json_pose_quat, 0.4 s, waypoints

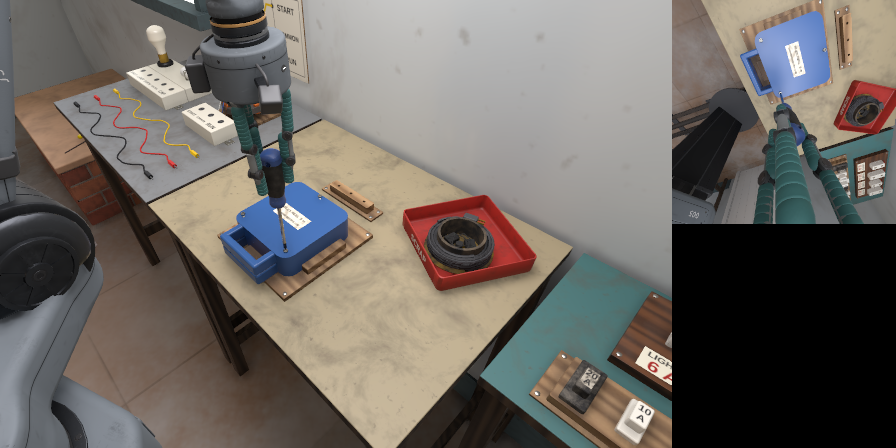R 508 25 235, 1 -2 -100, 100 3 1, 37. Base. Camera 106 -282 594, 65 33 -68, 42 -91 -4
{"arm": {"position": [0.508, 0.025, 0.235], "rotation": [0.009, 0.697, 0.717, -0.004], "gripper": 0.037}, "base": [0.000, 0.000, 0.000]}

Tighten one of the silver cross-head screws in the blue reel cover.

{"arm": {"position": [0.509, 0.024, 0.229], "rotation": [0.008, 0.623, 0.782, -0.002], "gripper": 0.000}}
